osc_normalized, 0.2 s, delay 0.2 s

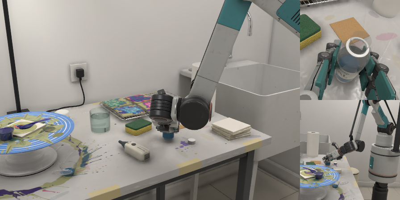R 584 252 55, 61 -55 -57, -67 -75 0, 41. Camera -336 911 534, 80 -50 -32, -53 -85 0

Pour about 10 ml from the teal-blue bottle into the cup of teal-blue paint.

[-0.027, 0.105, 0.116, 0.052, 0.062, 0.069, 0.37]
